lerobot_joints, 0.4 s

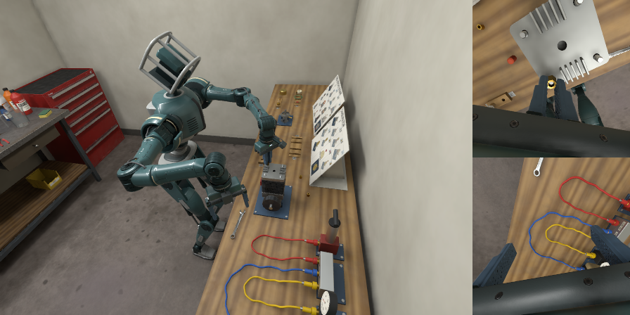R joints 124 75 -112 88 -84 95 -113, 452 -484 308, 12 -1 -99, 82 57 9, 110. L joints 96 -14 -92 45 96 -91 -160, 514 -115 233, 1 0 -100, -64 -77 -1, 12. Torso joints 429. Base. Camera 685 -986 992, -27 73 -63, 96 28 -9
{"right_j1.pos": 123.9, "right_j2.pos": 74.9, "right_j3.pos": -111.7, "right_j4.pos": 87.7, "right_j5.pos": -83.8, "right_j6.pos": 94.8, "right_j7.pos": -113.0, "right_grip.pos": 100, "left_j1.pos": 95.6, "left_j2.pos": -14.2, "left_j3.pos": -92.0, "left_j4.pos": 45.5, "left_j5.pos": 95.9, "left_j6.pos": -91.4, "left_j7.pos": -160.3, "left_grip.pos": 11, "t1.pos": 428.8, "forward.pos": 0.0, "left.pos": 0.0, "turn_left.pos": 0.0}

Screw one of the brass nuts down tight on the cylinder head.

{"right_j1.pos": 123.9, "right_j2.pos": 74.9, "right_j3.pos": -111.7, "right_j4.pos": 87.7, "right_j5.pos": -83.8, "right_j6.pos": 94.8, "right_j7.pos": -113.1, "right_grip.pos": 100, "left_j1.pos": 95.5, "left_j2.pos": -14.0, "left_j3.pos": -92.0, "left_j4.pos": 45.8, "left_j5.pos": 95.8, "left_j6.pos": -91.3, "left_j7.pos": -160.3, "left_grip.pos": 25, "t1.pos": 428.8, "forward.pos": 0.1, "left.pos": -0.1, "turn_left.pos": 0.0}
